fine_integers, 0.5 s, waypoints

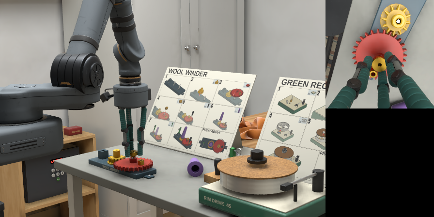R 435 10 68, 0 0 -100, 42 91 0, 28. Base. Camera -551 -1209 482, 66 73 -18, 74 -68 -2
43546,1029,6809,6807,30630,34,2766,0,0,0

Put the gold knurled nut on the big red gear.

43545,1026,6713,21188,23193,61,2332,1,18,0
